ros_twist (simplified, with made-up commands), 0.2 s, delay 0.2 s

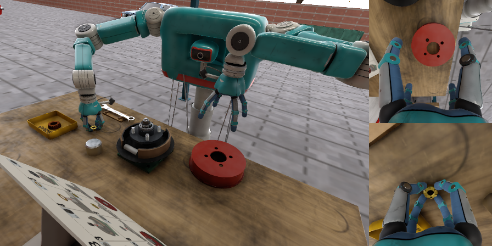R 418 -342 12, 0 0 -100, 97 25 0, 25, tips 0 -19 123, 19 0 123, 0 20 123, -19 0 123. L 358 181 220, 0 0 -100, -78 -63 1, 126, tips 0 73 123, 72 0 123, 0 -72 123, -73 0 123. Base. Camera 872 271 488, -78 -33 -53, -44 89 9

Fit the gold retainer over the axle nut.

right_twist: {linear: {x: -0.003, y: 0.002, z: 0.090}, angular: {x: 0.00, y: 0.00, z: 0.20}}
right_gripper: {position: 0.007}
right_thumb: {thumb_x: 0.000, thumb_y: 0.000, thumb_z: 0.000}
right_index: {index_x: 0.000, index_y: 0.000, index_z: 0.000}
right_middle: {middle_x: 0.000, middle_y: 0.000, middle_z: 0.000}
right_ring: {ring_x: 0.000, ring_y: 0.000, ring_z: 0.000}
left_twist: {linear: {x: 0.000, y: 0.000, z: 0.000}, angular: {x: 0.00, y: 0.00, z: 0.00}}
left_gripper: {position: 0.126}
left_thumb: {thumb_x: 0.000, thumb_y: 0.000, thumb_z: 0.000}
left_index: {index_x: 0.000, index_y: 0.000, index_z: 0.000}
left_middle: {middle_x: 0.000, middle_y: 0.000, middle_z: 0.000}
left_ring: {ring_x: 0.000, ring_y: 0.000, ring_z: 0.000}
cmd_vel: {linear: {x: 0.000, y: 0.000}, angular: {z: 0.00}}
